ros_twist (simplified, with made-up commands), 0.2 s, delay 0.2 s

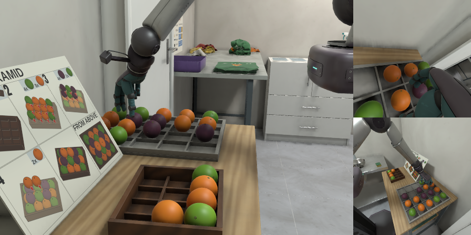R 651 -86 934, -1 0 -100, 65 -76 -1, 65, tips 15 7 125, 24 87 125, 7 87 126, -10 40 66, -22 39 60. Base. Camera 306 929 1205, 18 -95 -27, -98 -19 1

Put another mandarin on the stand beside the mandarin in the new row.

twist: {linear: {x: 0.000, y: 0.000, z: 0.000}, angular: {x: 0.00, y: 0.00, z: 0.00}}
gripper: {position: 0.065}
thumb: {thumb_x: 0.000, thumb_y: 0.000, thumb_z: 0.000}
index: {index_x: 0.000, index_y: 0.000, index_z: 0.000}
middle: {middle_x: 0.000, middle_y: 0.000, middle_z: 0.000}
ring: {ring_x: 0.000, ring_y: 0.000, ring_z: 0.000}
little: {little_x: 0.000, little_y: 0.000, little_z: 0.000}
cmd_vel: {linear: {x: 0.000, y: 0.000}, angular: {z: 0.00}}
